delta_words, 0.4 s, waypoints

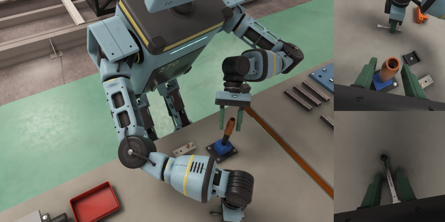R 201 859 271, -2 100 0, 7 0 100, 28. L 228 706 510, -7 68 -73, -100 0 10, 46. Base. Camera 1691, 1 77 63, 100 -2 0

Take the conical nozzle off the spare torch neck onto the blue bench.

R down 5 tipaway 0 L right 1 down 5 near 4 tipaway 0 B500500500
